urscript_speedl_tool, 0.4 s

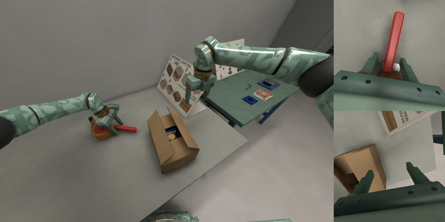R 140 343 410, 0 100 -1, 94 0 33, 84. L -283 537 384, 34 94 -5, -14 -1 -99, 55. Base. Head -3 46. Camera 571, 0 72 70, 100 0 0

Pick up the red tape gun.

speedl(in_tool([0.000, 0.000, 0.000, 0.00, 0.00, 0.00]), a=5) # right
rq_move(60) # right
speedl(in_tool([0.000, 0.000, 0.030, 0.01, 0.00, 0.00]), a=5) # left
rq_move(128) # left
set_base([0.000, 0.000, 0.000])
set_head([0.00, 0.00])
